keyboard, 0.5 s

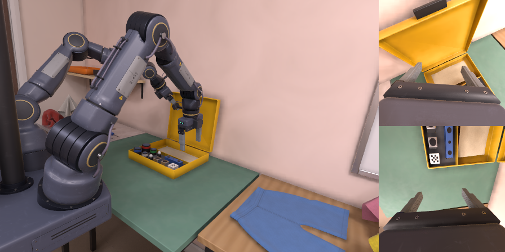R 31 320 884, 7 99 9, 60 -12 79, 100. L -66 209 1164, 55 74 39, 41 17 -89, 100. Base. Camera 502, 2 27 96, 100 -8 0

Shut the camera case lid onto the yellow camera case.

R> d12 s45 k3 j2 L> d40 r46 w21 i2 q14 l11
